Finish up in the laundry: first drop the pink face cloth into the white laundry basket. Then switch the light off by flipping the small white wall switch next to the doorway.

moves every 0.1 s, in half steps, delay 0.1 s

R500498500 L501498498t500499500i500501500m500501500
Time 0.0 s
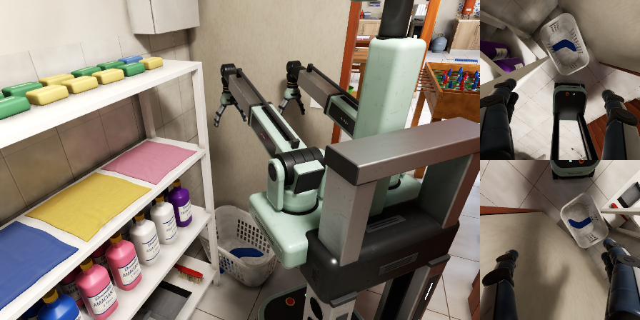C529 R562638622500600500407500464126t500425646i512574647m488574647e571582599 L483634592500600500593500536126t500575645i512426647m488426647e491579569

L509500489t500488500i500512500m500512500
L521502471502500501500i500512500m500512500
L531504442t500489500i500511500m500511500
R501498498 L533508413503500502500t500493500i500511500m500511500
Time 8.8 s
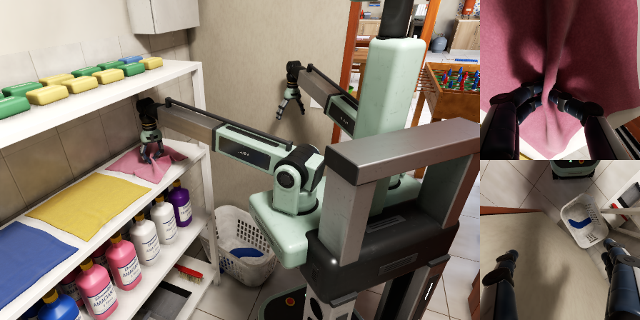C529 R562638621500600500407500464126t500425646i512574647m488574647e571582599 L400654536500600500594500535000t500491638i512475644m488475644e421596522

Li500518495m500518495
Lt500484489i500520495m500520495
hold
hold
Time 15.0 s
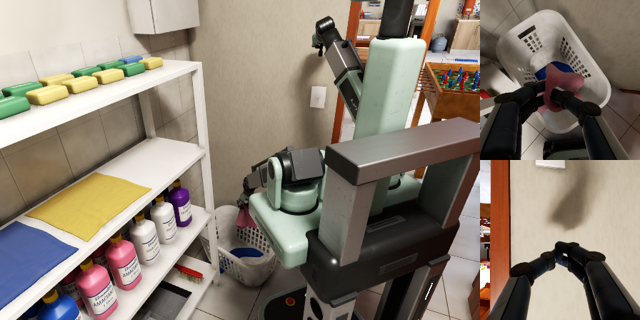C529 R592551619520540590402500521000t500497643i512500645m488500645e588543547 L500772600491593537597500524000t500492641i512477645m488478645e511700558

Rt500502499i500498499m500498499
Rt500498501i500502501m500502501
Rt500498500
Ri500501500m500501500
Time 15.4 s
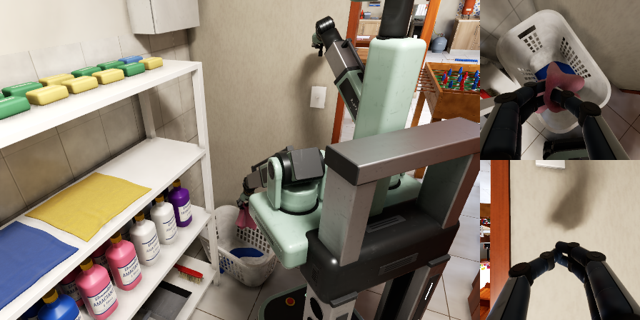C529 R592551619520540590402500521000t500495644i512502646m488502646e588543547 L500772600491593537597500524000t500492641i512477645m488477645e511700558

hold
hold
hold
hold
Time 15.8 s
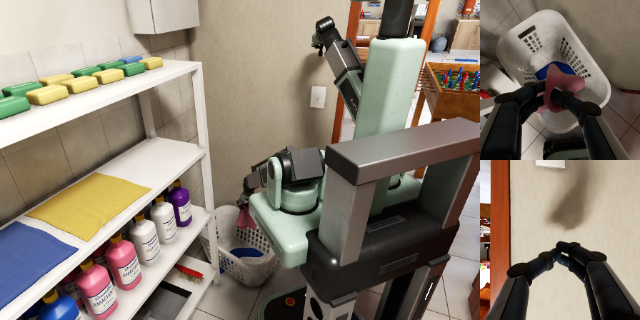C529 R592551619520540590402500521000t500494644i512502646m488502646e588543547 L500772600491593537597500524000t500492641i512477645m488478645e511700558

hold
hold
hold
Rt500501500
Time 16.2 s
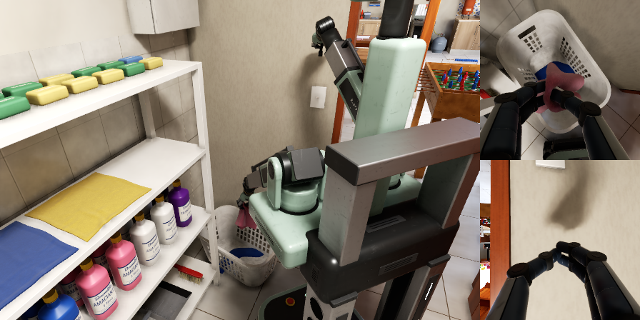C529 R592551619520540590402500521000t500494644i512502646m488502646e588543547 L500772600491593537597500524000t500492641i512477645m488477645e511700558

hold
hold
hold
R500504500i500499500m500499500 L500504500
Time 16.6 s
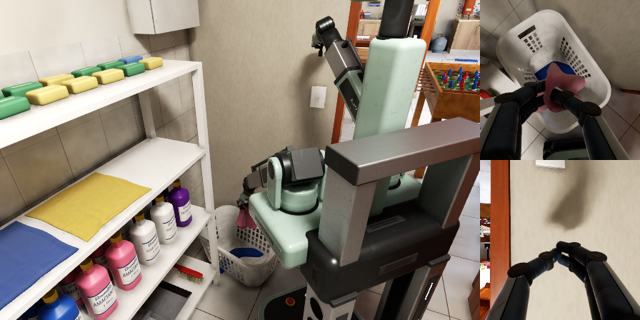C529 R592551619520540590402500521000t500494644i512503646m488503646e588543547 L500772600491593537597500524000t500492641i512477645m488478645e511700558

R500512500e502514501 L500512500e500514500
R500524500e502526501 L500526500e500528500
R500538500t500501500e502538501 L500538500e500540500
R500548500e500550500 L500548500e500550500
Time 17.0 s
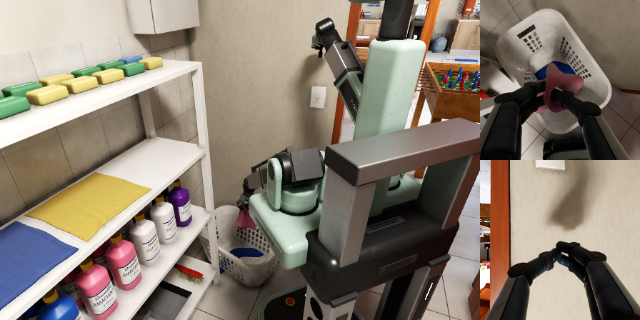C529 R592554619520540590402500521000t500494644i512502646m488502646e588547547 L500775600491593537597500524000t500492641i512477646m488477645e511704558

R500560500e501560498 L500558500e500560500
R500568500e501568498 L500568500e500568500
R500568500e501568498 L500568500e500570500
R500562500e500564500 L500564500e500564500
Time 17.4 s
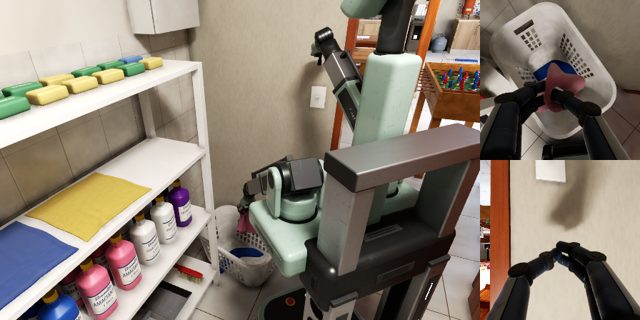C529 R592564619520540590402500521000t500494644i512502646m488502646e588557547 L500785600491593537597500524000t500492641i512478645m488478645e511714558

R501556498e500558500 L498556499e500558500
R501550498e500552500 L498550499e500552500
R501550498e500550500 L500548500e500552500
R500546500e500546500 L500546500e502548501
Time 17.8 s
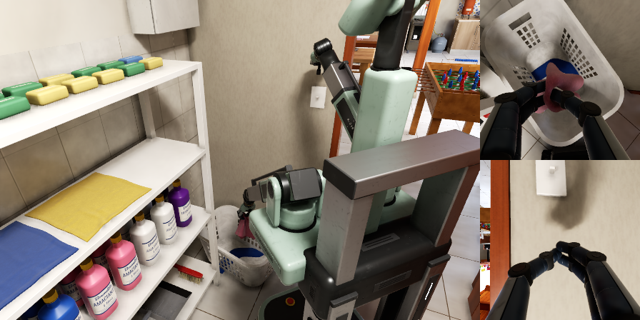C529 R592572619520540590402500521000t500494644i512502646m488502646e588564547 L500793600491593537597500524000t500492641i512477645m488477645e511721558

R500542500e500544500 L500542500e500544500
R500546500e500548500 L500546500e501548498
R500548500e500550500 L500548500e501550498
R500548500e502550501 L500548500e500550500
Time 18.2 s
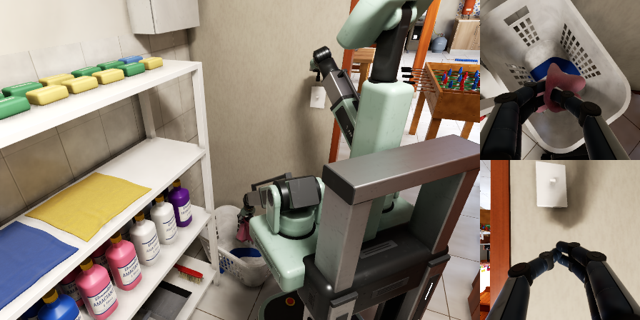C529 R592579619520540590402500521000t500494644i512502646m488502646e588571547 L500800600491593537597500524000t500492641i512477645m488478645e511728558

R500550500e500552500 L500550500e501552498
R498550499e500552500 L500550500e501552498
R498546499e498548499 L500546500e500548500
R498546499e500548500 L500546500e501548498
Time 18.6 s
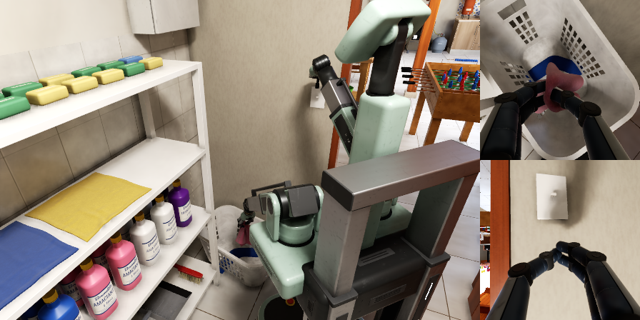C529 R592588619520540590402500521000t500494644i512502646m488502646e588579547 L500809600491593537597500524000t500492641i512477645m488477645e511737558

R500546500e500548500 L500546500e501548498
R501544498e503546499 L500544500e500546500
R500548500e502550501 L500548500e501550498
R500548500e500548500 L500546500e498550499
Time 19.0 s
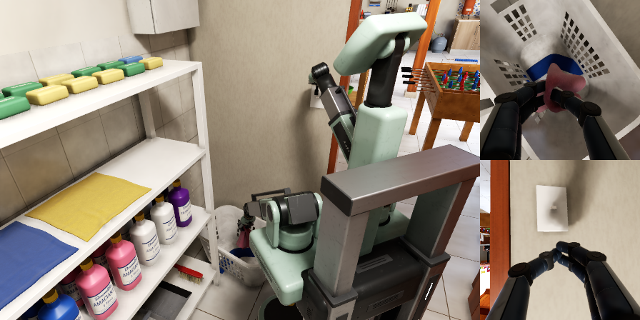C529 R592595619520540590402500521000t500494644i512502646m488502646e588587547 L500816600491593537597500524000t500492641i512477645m488478645e511744558

R500550500e500550500 L500548500e498552499
R500552500e500552500 L500550500e498554499
R501550498e500552500 L500550500e498554499
R500542500e500546500 L500544500e501546498
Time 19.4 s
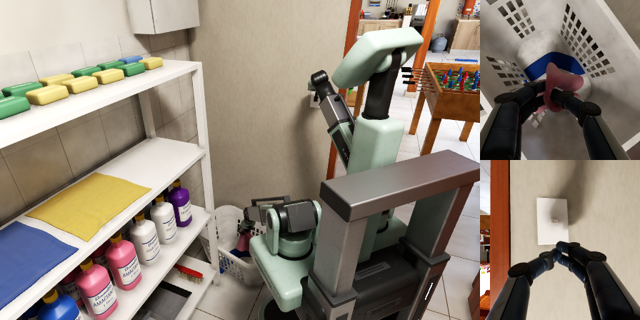C529 R592603619520540590402500521000t500494644i512502646m488502646e588595547 L500824600491593537597500524000t500492641i512477645m488477645e511752558

R500532500e500534500 L500532500e503536499
L500518500
hold
hold
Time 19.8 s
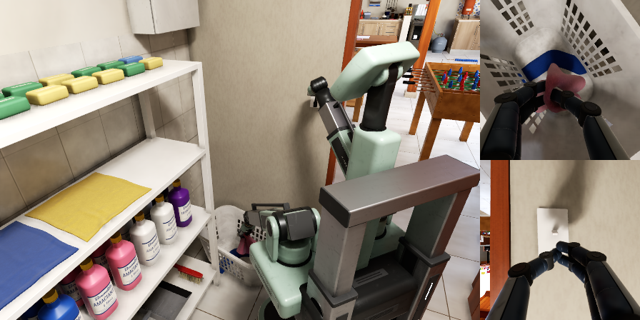C529 R592609619520540590402500521000t500494644i512502646m488502646e588601547 L500830600491593537597500524000t500492641i512477645m488478645e511758558

hold
hold
hold
hold
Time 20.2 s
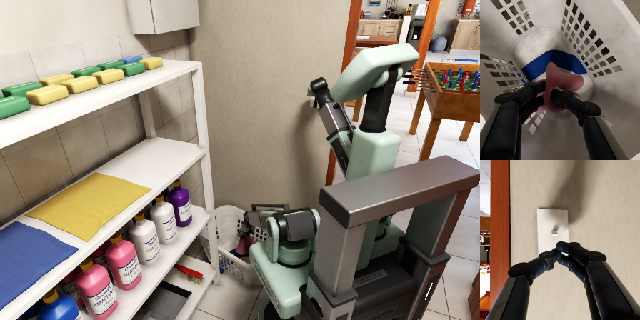C529 R592609619520540590402500521000t500494644i512502646m488502646e588601547 L500830600491593537597500524000t500492641i512477645m488477645e511759558

hold
Lt500496495i500512496m500512496
Lt500520503i500499500m500498500
Lt500536505i500488501m500488501
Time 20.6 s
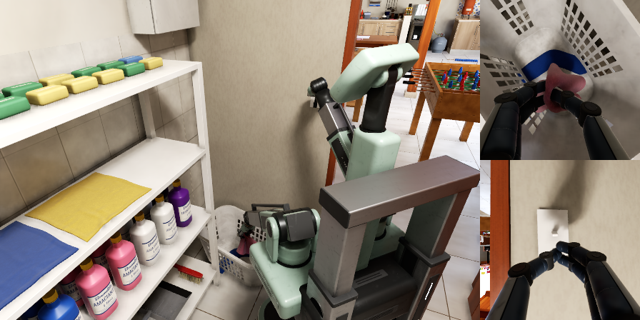C529 R592609619520540590402500521000t500494644i512502646m488502646e588601547 L500830600491593537597500524000t500493641i512478645m488478645e511759558

Lt500537505i500484502m500485502
Lt500536504i500501501m500501501
Lt500528502i500518496m500517497
Lt500519500i500499500m500499500
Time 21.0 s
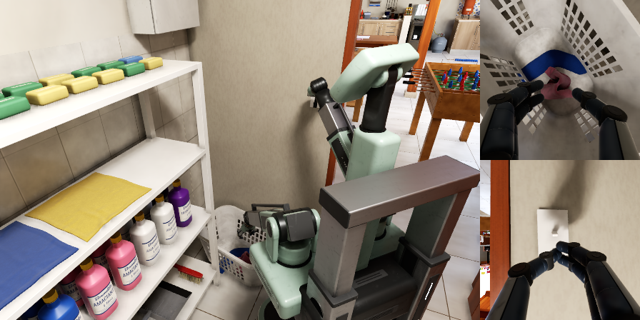C529 R592609619520540590402500521000t500494644i512502646m488502646e588601547 L500830600491593537597500524047t500532647i512468647m488468647e511759558

Lt500495498i500489501m500490501
Lm500486501
Li500493500
hold
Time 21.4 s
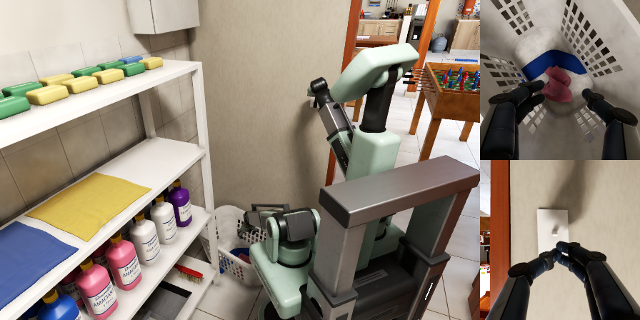C529 R592609619520540590402500521000t500494644i512502646m488502646e588601547 L500830600491593537597500524056t500541646i512467647m488467647e511759558

Lm500499500
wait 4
R508500514508500498500 L500484496
R514502531518500497500 L503468490
R522504547526500494500 L504444484
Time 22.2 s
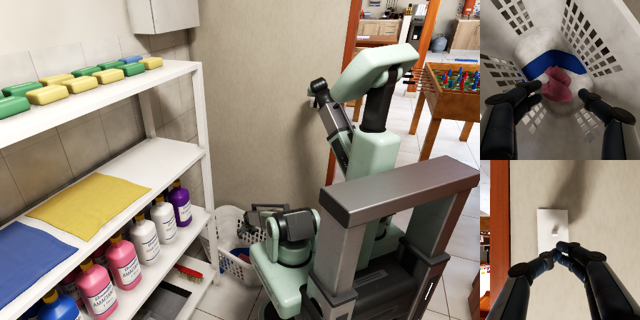C529 R593609620520538590402500521000t500494644i512502646m488502646e588603548 L500829600491593537597500524055t500537646i512465647m488465646e511757557

R525504553531500495500 L506426478
R523510548526500494500 L506412473
R519518536521500496500 L506408473
R512528523 L507416476
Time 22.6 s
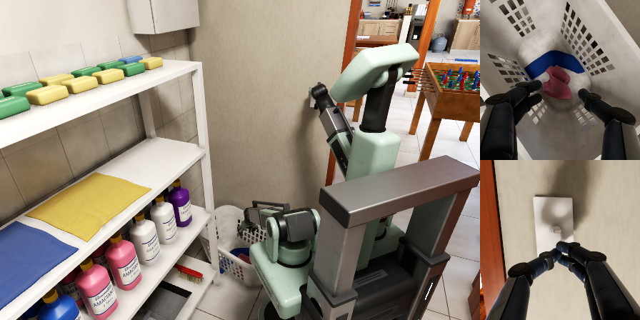C529 R596610628521525595402500521000t500494644i512502646m488502646e590610551 L501820597491592537597500524055t500537646i512465647m488465646e512749554

R506536513 L505430480
R501540505 L503448486
R501540503 L501464489
R500528500 L501478494
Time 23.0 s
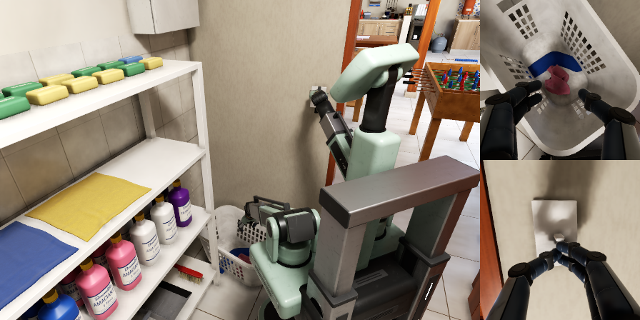C529 R598615631521520596402500522000t500494644i512502646m488502646e592616553 L502808593491592537597500524055t500537646i512465647m488465646e513738550

hold
hold
hold
hold
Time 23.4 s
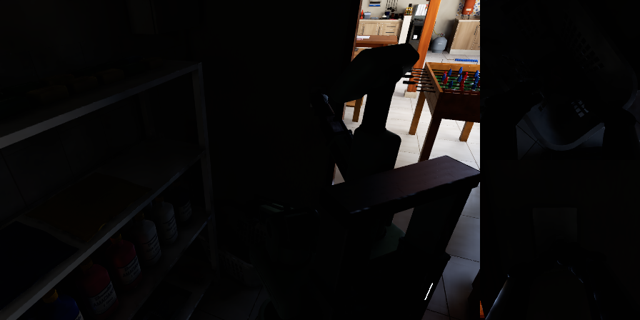C529 R597617630521519596402500521000t500494644i512502646m488502646e592619552 L502805593491592537597500524055t500537646i512465647m488465646e513736549

hold
hold
L502500501
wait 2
R495506476496500500500t500498500i500502500m500502500
R489502447495500501500t500488502i500514502m500514502
R481494413493500501500t500477502i500521501m500521501
R477482390495500501500t500475501i500524501m500524501
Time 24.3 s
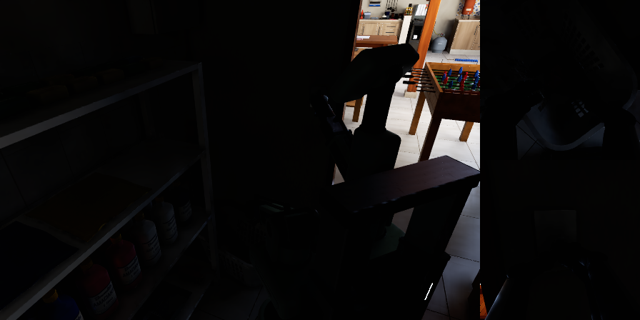C529 R597618627521520596402500521000t500491645i512505646m488505646e591619549 L502806593491593537597500524055t500537646i512465647m488465646e513736549

R477478388495500501500i500520500m500520500
R479482400495500501500
R485488434
hold
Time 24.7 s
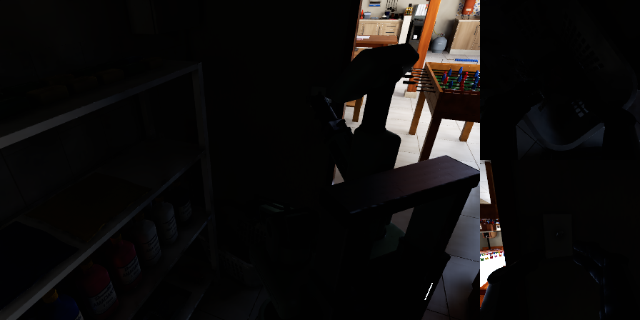C529 R593616609521523595402500521048t500467646i512531647m488531647e589617533 L502806593491593537597500524055t500537646i512465647m488465646e513736549

R496496486
hold
hold
hold
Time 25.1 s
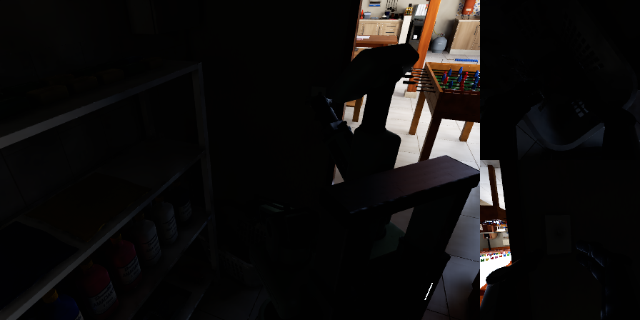C529 R592615606521524595402500521049t500466646i512532647m488533647e589616531 L502806593491593537597500524055t500537646i512465647m488465646e513736549

hold
hold
hold
R500498500
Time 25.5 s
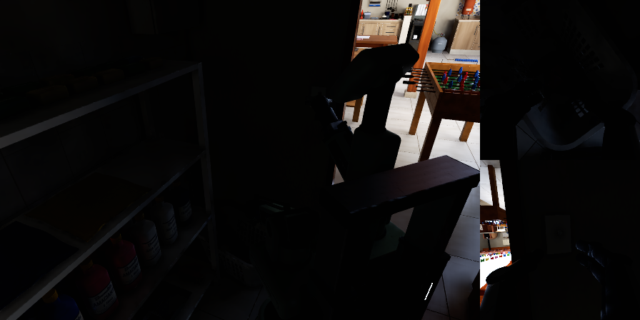C529 R592615606521524595402500521049t500466646i512533647m488533647e588616531 L502806593491593537597500524055t500537646i512465647m488465646e513736549

hold
hold
hold
hold
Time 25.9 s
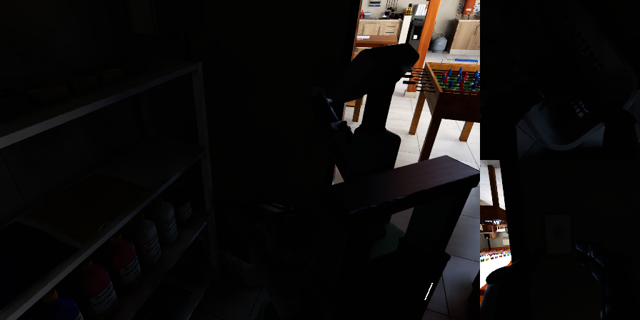C529 R592615606521524595402500521049t500466646i512533647m488533647e588616531 L502806593491593537597500524055t500537646i512465647m488465646e513736549

done
